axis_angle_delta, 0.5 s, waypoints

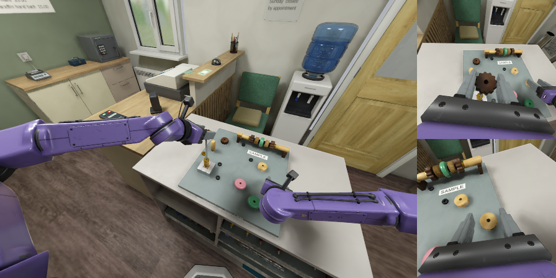R 455 -259 66, 69 -39 -61, -49 -87 0, 56. L 546 39 257, 64 -51 -57, -63 -78 0, 45. Base. Camera 133 5 607, 73 5 -68, 6 -100 0

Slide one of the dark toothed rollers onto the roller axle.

right position: 0.1 0.0 0.1; rotation: -0.03 0.82 0.57 0.4
left position: 0.0 0.0 -8.0; gripper: 3.5
base: 0.0 0.0 0.0
